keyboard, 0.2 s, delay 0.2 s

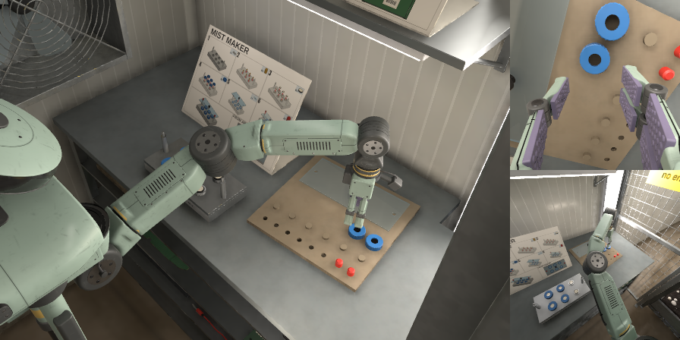R 253 975 820, -1 100 0, -32 0 -95, 56. Camera 1074, 0 71 70, 100 0 0

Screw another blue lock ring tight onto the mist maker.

> d1 f7
